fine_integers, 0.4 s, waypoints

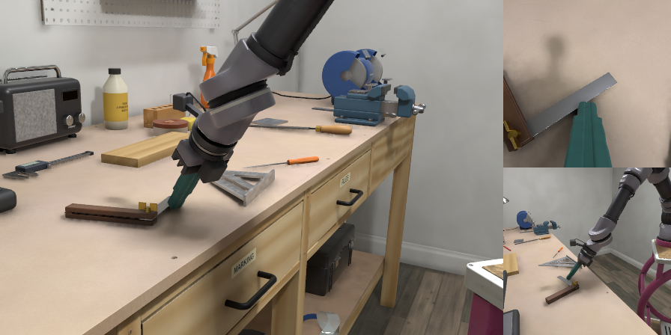R 717 443 15, 56 23 -79, 39 -92 0, 0. Camera -132 617 300, 91 -33 -25, -33 -94 3
71663,44325,1490,-28048,-5682,-9529,0

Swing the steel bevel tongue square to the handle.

71629,44481,2462,-28375,-3946,-9012,36
